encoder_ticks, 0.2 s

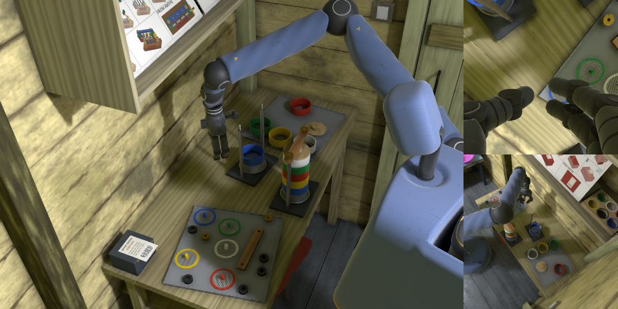R joints 121 14 -117 94 -69 28 15, 793 11 250, 0 0 -100, -89 46 0, 15, tips 0 -20 176, 15 18 178, -15 18 178. Torso joints 638. Base. Camera -272 932 1432, 56 -52 -65, -71 -70 -5
3428,2210,711,3115,1260,2371,2219,15,0,-20,176,15,18,178,-15,18,178,638,0,0,2048

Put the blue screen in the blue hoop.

3394,2183,717,3115,1280,2340,2254,17,0,-21,177,15,19,179,-15,19,179,637,0,0,2048
